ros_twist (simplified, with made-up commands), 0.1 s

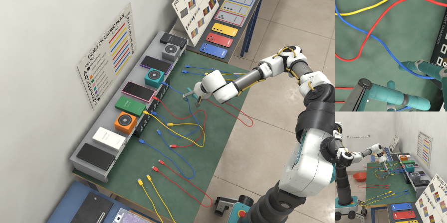R 539 -315 79, 38 -17 -91, 82 -39 42, 52, tips 0 53 154, 19 11 199, -19 11 200. Base. Camera 223 572 1385, 25 -49 -83, -90 -44 -1

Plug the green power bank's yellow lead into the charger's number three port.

twist: {linear: {x: -0.031, y: 0.018, z: 0.071}, angular: {x: -0.06, y: -0.21, z: 0.36}}
gripper: {position: 0.052}
thumb: {thumb_x: 0.000, thumb_y: 0.000, thumb_z: 0.000}
index: {index_x: 0.000, index_y: 0.000, index_z: 0.000}
middle: {middle_x: 0.000, middle_y: 0.000, middle_z: 0.000}
cmd_vel: {linear: {x: 0.000, y: 0.000}, angular: {z: 0.00}}
